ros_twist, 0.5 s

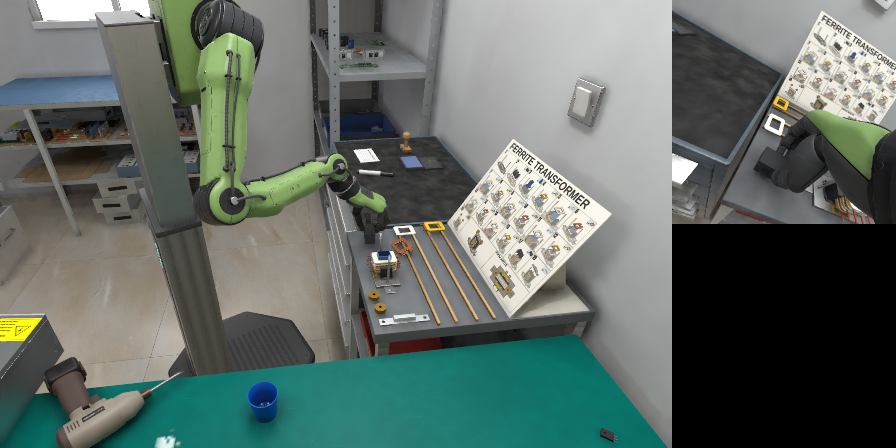R 344 -291 899, 6 8 -100, 88 -48 2, 22, tips 15 27 124, 23 64 125, 6 64 125, -9 37 62. Base. Camera -210 -1067 1519, 42 73 -54, 86 -50 -1

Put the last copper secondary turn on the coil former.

twist: {linear: {x: 0.002, y: -0.001, z: -0.026}, angular: {x: -0.01, y: -0.01, z: 0.05}}
gripper: {position: 0.007}
thumb: {thumb_x: 0.000, thumb_y: 0.000, thumb_z: 0.000}
index: {index_x: 0.000, index_y: 0.000, index_z: 0.000}
middle: {middle_x: 0.000, middle_y: 0.000, middle_z: 0.000}
ring: {ring_x: 0.000, ring_y: 0.000, ring_z: 0.000}
cmd_vel: {linear: {x: 0.000, y: 0.000}, angular: {z: 0.000}}
